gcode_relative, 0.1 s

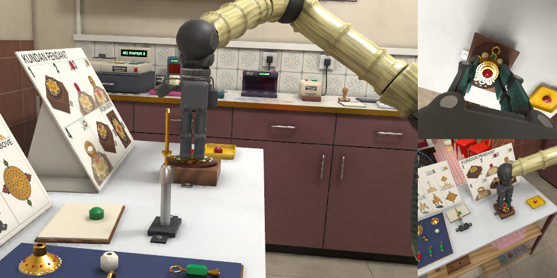R 700 0 919, 0 1 -100, 2 -100 -1, 44. Camera 642 962 1152, 2 -98 -21, -100 -3 4

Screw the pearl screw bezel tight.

G91 G1 X0.0 Y0.0 Z0.0 A0.0 B0.0 C-11.5 S34.1
